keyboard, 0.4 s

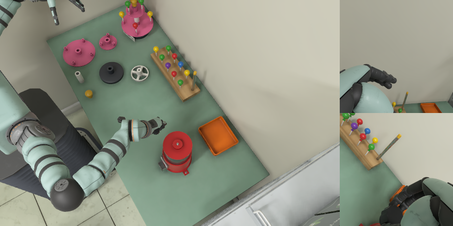R -64 1131 406, 0 100 -1, 80 0 60, 24, tips 12 22 104, 18 58 105, 3 59 105. L -346 811 708, 51 53 -68, -81 2 -59, 81, tips 13 10 103, 18 -89 104, 3 -89 105. Camera 1335, 0 92 39, 100 0 0

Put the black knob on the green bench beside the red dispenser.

R> a11 f88 w9 e3 x14 thumb -1 -6 1 index 0 3 0 middle 0 1 0
